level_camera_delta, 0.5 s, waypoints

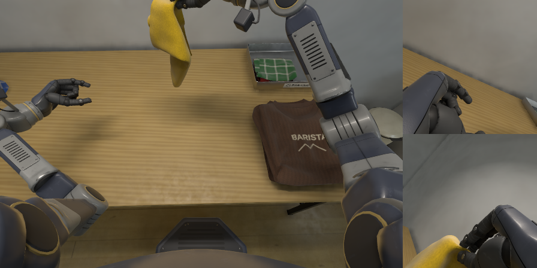R -54 235 487, -68 65 35, -58 -76 28, 1, tips 18 36 124, 22 52 126, 5 50 127, -13 47 122, -27 49 109. L -364 477 423, 89 35 29, 29 5 -95, 29, tips 15 -16 125, 15 -78 126, 7 -43 74, -10 -40 66, -21 -39 59. Base. Head 0 60. Camera 1480, 0 87 49, 100 0 0

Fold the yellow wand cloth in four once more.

R446514473498473497499t503538480i496474487m500485491l499501500 L500500500t500500500i500500500m500500499r500500500l499500500 E500500
